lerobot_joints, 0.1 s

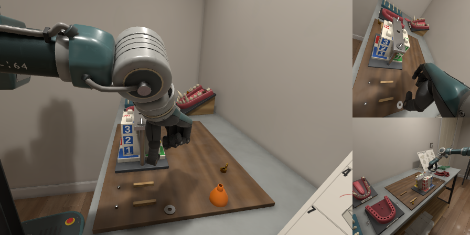R joints 101 86 -106 83 124 -64 -62, 478 -459 939, 0 0 -100, 65 76 0, 22, tips 17 21 106, 17 73 108, 6 43 74, -10 40 66, -21 39 59. Torso joints 662. Camera 378 -785 1151, 34 88 -34, 94 -35 5
{"j1.pos": 100.9, "j2.pos": 86.2, "j3.pos": -106.1, "j4.pos": 82.8, "j5.pos": 123.5, "j6.pos": -64.2, "j7.pos": -61.9, "grip.pos": 23, "thumb_x.pos": 16.6, "thumb_y.pos": 20.8, "thumb_z.pos": 106.1, "index_x.pos": 16.8, "index_y.pos": 72.8, "index_z.pos": 107.6, "middle_x.pos": 6.2, "middle_y.pos": 43.4, "middle_z.pos": 74.1, "ring_x.pos": -9.8, "ring_y.pos": 39.9, "ring_z.pos": 66.0, "little_x.pos": -21.1, "little_y.pos": 38.8, "little_z.pos": 59.3, "t1.pos": 661.9}

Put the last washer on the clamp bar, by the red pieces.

{"j1.pos": 95.2, "j2.pos": 83.5, "j3.pos": -108.5, "j4.pos": 73.3, "j5.pos": 130.1, "j6.pos": -60.8, "j7.pos": -71.1, "grip.pos": 23, "thumb_x.pos": 16.6, "thumb_y.pos": 20.8, "thumb_z.pos": 106.1, "index_x.pos": 16.8, "index_y.pos": 72.9, "index_z.pos": 107.6, "middle_x.pos": 6.2, "middle_y.pos": 43.8, "middle_z.pos": 73.6, "ring_x.pos": -9.9, "ring_y.pos": 39.9, "ring_z.pos": 65.9, "little_x.pos": -20.8, "little_y.pos": 38.6, "little_z.pos": 59.2, "t1.pos": 664.2}
